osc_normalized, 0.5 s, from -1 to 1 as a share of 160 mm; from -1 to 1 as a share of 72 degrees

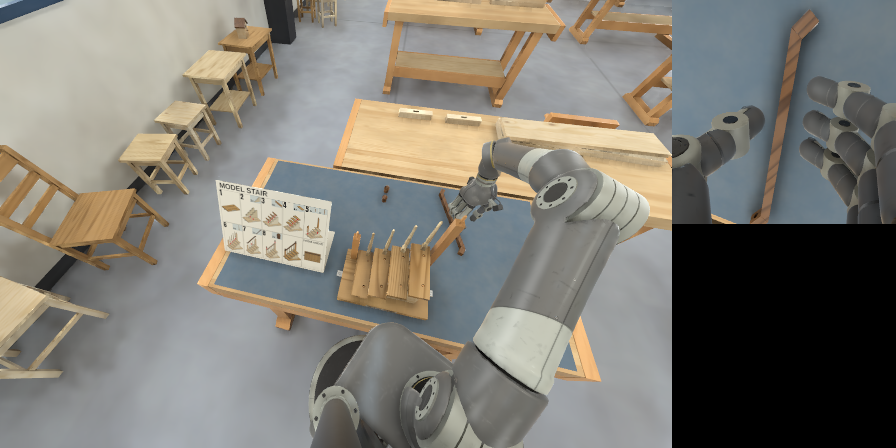R 709 112 117, -8 -17 -98, -75 66 -5, 32, tips 0 -29 176, 30 27 178, 0 27 178, -30 26 178. Base. Camera -5 200 866, 42 33 -84, 62 -78 0

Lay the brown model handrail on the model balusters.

[0.225, 0.204, -0.237, 0.112, -0.058, -0.078, 0.57, 0.000, 0.000, 0.000, 0.000, 0.000, 0.000, 0.000, 0.000, 0.000, 0.000, 0.000, 0.000, 0.000, 0.000, 0.000]
